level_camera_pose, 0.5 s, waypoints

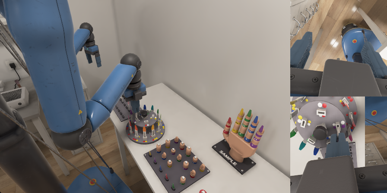R -68 484 587, 0 100 0, -87 0 -49, 2. L -370 461 1068, 0 100 0, 76 0 -65, 94. Base. Camera 634, -3 58 81, 100 5 0
R483621397500600500413500451002 L407615517500600500576500435094 B500500500

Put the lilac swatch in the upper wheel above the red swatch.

R483622397500600500413500451000 L408615517500600500576500435094
